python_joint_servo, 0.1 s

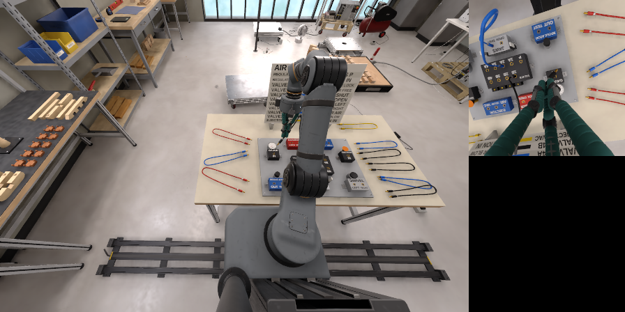R joints 17 -12 37 87 -28 85 -56, 543 -94 218, -27 -3 -96, -45 89 10, 6. Torso joints 852. Base. Head 0 57. Camera 9 169 841, 54 0 -84, 0 -100 0
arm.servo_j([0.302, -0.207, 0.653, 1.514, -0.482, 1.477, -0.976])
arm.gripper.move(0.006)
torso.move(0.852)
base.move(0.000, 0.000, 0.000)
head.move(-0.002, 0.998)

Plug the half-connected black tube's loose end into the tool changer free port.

arm.servo_j([0.282, -0.192, 0.657, 1.506, -0.552, 1.432, -0.801])
arm.gripper.move(0.000)
